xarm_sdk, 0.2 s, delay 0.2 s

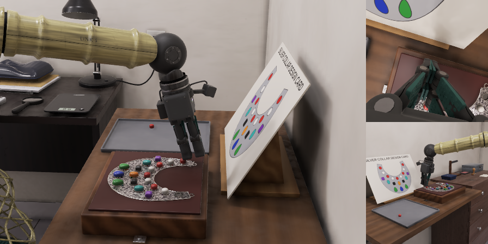R 913 -283 926, 25 4 -97, 17 -99 0, 0. Base. Camera 1123 -1292 1380, -21 91 -35, 97 23 1
arm.set_servo_cartesian([912.9, -283.2, 926.3, -179.9, -14.6, 9.5])
arm.set_gripper_position(0)
base.move(0.0, 0.0, 0.0)

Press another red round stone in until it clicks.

arm.set_servo_cartesian([913.2, -283.3, 916.7, -180.0, -14.5, 9.5])
